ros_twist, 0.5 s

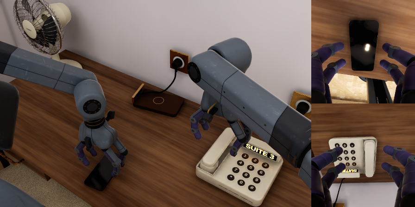R 640 -24 193, 0 0 -100, 0 100 0, 89, tips 22 -54 176, 22 54 176, -22 55 176, -22 -54 176. L 470 288 45, 0 0 -100, 18 -98 0, 85, tips 22 52 176, 22 -52 176, -22 -52 176, -22 52 176. Camera 28 -284 874, 60 47 -65, 59 -81 -4

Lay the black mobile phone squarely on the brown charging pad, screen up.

right_twist: {linear: {x: 0.000, y: 0.000, z: 0.000}, angular: {x: 0.00, y: 0.00, z: 0.00}}
right_gripper: {position: 0.090}
right_thumb: {thumb_x: 0.000, thumb_y: 0.000, thumb_z: 0.000}
right_index: {index_x: 0.000, index_y: 0.000, index_z: 0.000}
right_middle: {middle_x: 0.000, middle_y: 0.000, middle_z: 0.000}
right_ring: {ring_x: 0.000, ring_y: 0.000, ring_z: 0.000}
left_twist: {linear: {x: -0.001, y: 0.000, z: -0.044}, angular: {x: 0.00, y: 0.00, z: 0.00}}
left_gripper: {position: 0.051}
left_thumb: {thumb_x: 0.000, thumb_y: -0.027, thumb_z: 0.002}
left_index: {index_x: 0.000, index_y: 0.027, index_z: 0.000}
left_middle: {middle_x: 0.000, middle_y: 0.027, middle_z: 0.000}
left_ring: {ring_x: 0.000, ring_y: -0.027, ring_z: 0.000}
